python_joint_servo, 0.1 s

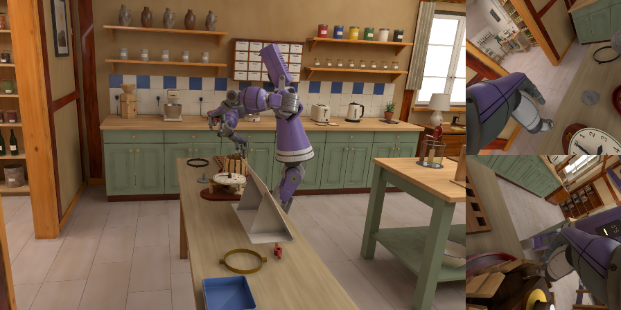R joints 86 -1 -101 82 115 -101 -151, 250 65 149, -30 19 -93, -65 -76 6, 0, tips 16 37 124, 16 56 125, 6 45 63, -10 43 55. L joints 46 106 -30 115 105 -54 1, 374 400 373, 0 0 -100, -96 26 0, 21, tips 15 -22 124, 15 -72 125, 6 -43 74, -10 -40 66. Torso joints 526. Base. Camera 51 2291 779, 11 -95 -27, -99 -13 5
right.servo_j([1.505, -0.011, -1.761, 1.437, 2.010, -1.765, -2.631])
right.gripper.move(0.000)
right.move_thumb(0.016, 0.037, 0.124)
right.move_index(0.016, 0.056, 0.125)
right.move_middle(0.006, 0.045, 0.063)
right.move_ring(-0.010, 0.043, 0.055)
left.servo_j([0.811, 1.857, -0.516, 2.006, 1.827, -0.944, 0.018])
left.gripper.move(0.021)
left.move_thumb(0.015, -0.022, 0.124)
left.move_index(0.015, -0.072, 0.125)
left.move_middle(0.006, -0.043, 0.074)
left.move_ring(-0.010, -0.040, 0.066)
torso.move(0.526)
base.move(0.000, 0.000, 0.000)

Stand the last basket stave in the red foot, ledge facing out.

right.servo_j([1.494, -0.013, -1.767, 1.427, 1.999, -1.761, -2.639])
right.move_thumb(0.017, 0.048, 0.120)
right.move_index(0.018, 0.046, 0.121)
right.move_middle(0.006, 0.045, 0.062)
right.move_ring(-0.010, 0.043, 0.056)
left.move_thumb(0.015, -0.021, 0.124)
left.move_middle(0.006, -0.044, 0.074)
left.move_ring(-0.010, -0.040, 0.065)
